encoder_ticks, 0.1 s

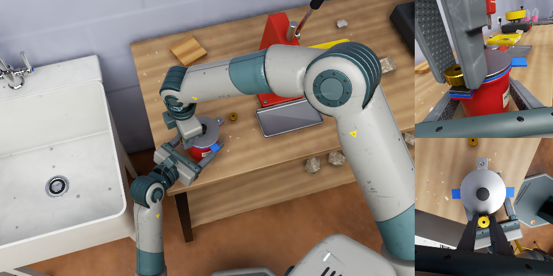R joints 128 -18 -131 83 -36 54 137, 530 181 126, 1 0 -100, -93 -36 -1, 24. L joints 3 9 2 129 -128 67 -31, 577 116 43, 69 -67 -26, -69 -72 0, 89. Torso joints 698. Base. Camera 76 168 1055, 44 -5 -90, -9 -100 1
3504,1838,556,2989,1643,2660,3606,24,2080,2147,2072,3519,596,2814,1700,89,698,0,0,2048

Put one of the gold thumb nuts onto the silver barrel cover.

3504,1838,556,2990,1644,2660,3607,37,2080,2147,2073,3516,602,2812,1697,79,698,0,0,2048
